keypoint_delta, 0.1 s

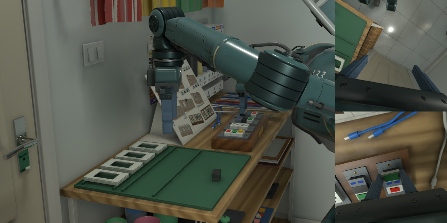R 309 504 1909, 0 100 1, 35 -1 94, 43. L -2 274 963, 0 100 0, -9 0 -100, 110. Base. Camera 1396, -1 26 97, 100 3 0

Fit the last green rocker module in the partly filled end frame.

R500505499504500510497500492 L500500500 B500500500
